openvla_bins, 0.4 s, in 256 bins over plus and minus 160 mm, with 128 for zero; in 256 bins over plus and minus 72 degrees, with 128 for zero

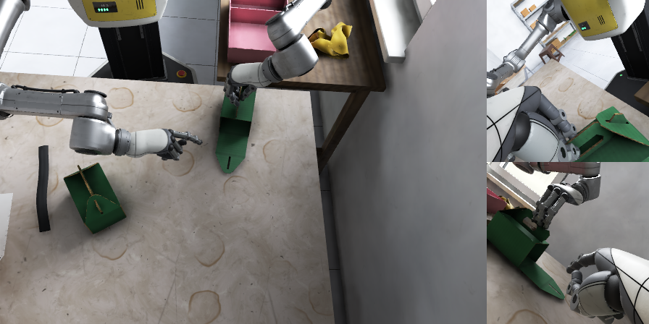R -178 -22 997, 38 39 84, 92 -28 -28, 0, tips 27 85 101, 31 119 131, 5 44 71, -11 41 64. L -12 -185 1037, -17 48 86, 97 23 7, 0, tips 17 -42 134, 26 -56 136, 6 -56 135, -11 -51 131. Base. Camera 944, 9 -48 -87

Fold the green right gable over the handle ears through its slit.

128 128 128 128 128 128 0 128 128 128 128 128 128 128 128 128 128 128 128 128 131 133 128 128 128 0 127 146 135 131 118 133 128 122 131 128 126 129 128 128 128
